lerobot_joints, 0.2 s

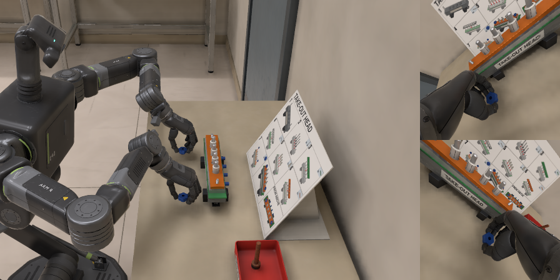R joints 98 29 -89 115 -126 80 -105, 493 -24 868, 0 0 -100, 97 23 0, 25, tips 15 26 124, 21 66 125, 4 66 125, -12 61 122, -28 63 110. L joints 95 58 -86 134 52 -91 88, 444 213 868, 0 0 -100, -97 -23 0, 24, tips 15 -28 124, 21 -67 125, 3 -66 125, -13 -62 122, -28 -64 109. Torso joints 192. Base. Camera 689 -1034 1773, -10 82 -56, 99 14 3
{"right_j1.pos": 97.6, "right_j2.pos": 28.8, "right_j3.pos": -88.9, "right_j4.pos": 114.5, "right_j5.pos": -126.2, "right_j6.pos": 80.2, "right_j7.pos": -104.6, "right_grip.pos": 26, "right_thumb_x.pos": 15.1, "right_thumb_y.pos": 26.1, "right_thumb_z.pos": 123.9, "right_index_x.pos": 21.2, "right_index_y.pos": 65.8, "right_index_z.pos": 125.5, "right_middle_x.pos": 4.2, "right_middle_y.pos": 66.2, "right_middle_z.pos": 124.7, "right_ring_x.pos": -12.3, "right_ring_y.pos": 60.6, "right_ring_z.pos": 121.7, "right_little_x.pos": -28.0, "right_little_y.pos": 62.6, "right_little_z.pos": 109.5, "left_j1.pos": 95.0, "left_j2.pos": 58.0, "left_j3.pos": -85.9, "left_j4.pos": 133.8, "left_j5.pos": 52.3, "left_j6.pos": -91.1, "left_j7.pos": 88.0, "left_grip.pos": 25, "left_thumb_x.pos": 15.5, "left_thumb_y.pos": -27.6, "left_thumb_z.pos": 124.1, "left_index_x.pos": 21.4, "left_index_y.pos": -67.1, "left_index_z.pos": 124.9, "left_middle_x.pos": 3.5, "left_middle_y.pos": -65.7, "left_middle_z.pos": 125.3, "left_ring_x.pos": -12.9, "left_ring_y.pos": -61.6, "left_ring_z.pos": 121.9, "left_little_x.pos": -27.8, "left_little_y.pos": -63.7, "left_little_z.pos": 109.2, "t1.pos": 192.1, "forward.pos": 0.0, "left.pos": 0.0, "turn_left.pos": 0.0}

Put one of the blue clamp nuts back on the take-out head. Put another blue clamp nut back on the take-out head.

{"right_j1.pos": 102.6, "right_j2.pos": 29.4, "right_j3.pos": -84.9, "right_j4.pos": 113.2, "right_j5.pos": -118.3, "right_j6.pos": 80.9, "right_j7.pos": -111.2, "right_grip.pos": 11, "right_thumb_x.pos": 16.2, "right_thumb_y.pos": 34.8, "right_thumb_z.pos": 121.9, "right_index_x.pos": 20.2, "right_index_y.pos": 58.3, "right_index_z.pos": 123.8, "right_middle_x.pos": 4.3, "right_middle_y.pos": 64.1, "right_middle_z.pos": 124.3, "right_ring_x.pos": -12.3, "right_ring_y.pos": 61.2, "right_ring_z.pos": 121.7, "right_little_x.pos": -27.9, "right_little_y.pos": 63.2, "right_little_z.pos": 109.5, "left_j1.pos": 101.5, "left_j2.pos": 56.1, "left_j3.pos": -81.8, "left_j4.pos": 132.3, "left_j5.pos": 61.1, "left_j6.pos": -97.6, "left_j7.pos": 88.9, "left_grip.pos": 9, "left_thumb_x.pos": 15.7, "left_thumb_y.pos": -37.1, "left_thumb_z.pos": 121.9, "left_index_x.pos": 21.1, "left_index_y.pos": -61.3, "left_index_z.pos": 123.4, "left_middle_x.pos": 3.7, "left_middle_y.pos": -61.8, "left_middle_z.pos": 124.2, "left_ring_x.pos": -12.9, "left_ring_y.pos": -62.3, "left_ring_z.pos": 121.9, "left_little_x.pos": -27.0, "left_little_y.pos": -63.2, "left_little_z.pos": 109.2, "t1.pos": 192.5, "forward.pos": 0.0, "left.pos": 0.0, "turn_left.pos": 0.0}
